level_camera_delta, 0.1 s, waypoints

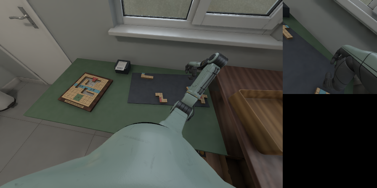R 380 548 568, -4 100 0, -7 -1 100, 19, tips 22 29 129, 23 83 130, 8 52 89, -13 48 80. Base. Camera 662, 0 82 57, 100 0 0

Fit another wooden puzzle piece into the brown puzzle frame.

R565540465500502500501t500500500i500500500m500500500r499500500 B500500500
